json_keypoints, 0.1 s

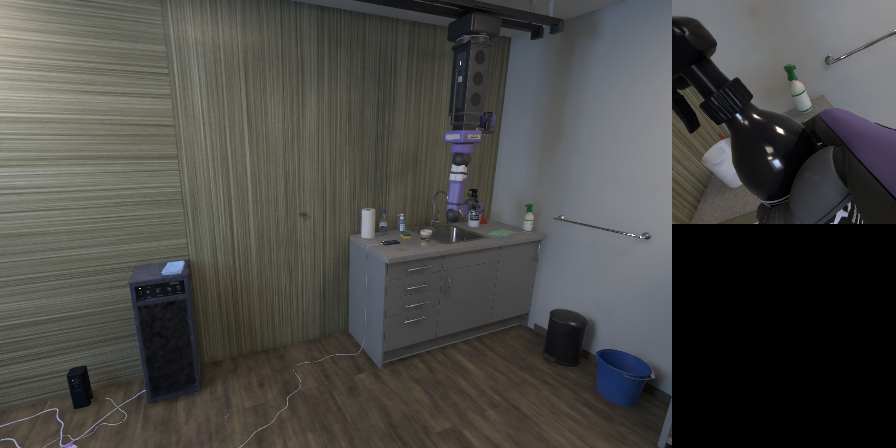R 418 252 247, 35 83 -44, 92 -39 0, 63, tips 15 12 122, 20 95 121, 4 85 123, -13 89 120, -28 89 104. Base. Camera -1637 -1745 772, 38 89 -24, 92 -39 0
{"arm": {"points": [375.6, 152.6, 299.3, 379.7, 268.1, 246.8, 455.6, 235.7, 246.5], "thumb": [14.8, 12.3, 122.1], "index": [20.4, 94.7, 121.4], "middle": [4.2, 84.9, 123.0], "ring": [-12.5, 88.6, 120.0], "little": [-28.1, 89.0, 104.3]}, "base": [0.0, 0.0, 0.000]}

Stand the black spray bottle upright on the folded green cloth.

{"arm": {"points": [375.6, 152.7, 300.3, 386.4, 265.1, 247.5, 448.6, 238.7, 247.2], "thumb": [15.6, 37.5, 116.7], "index": [21.2, 89.3, 122.4], "middle": [3.8, 76.2, 121.9], "ring": [-12.9, 84.8, 119.4], "little": [-27.7, 87.6, 105.2]}, "base": [61.4, 0.6, -0.002]}
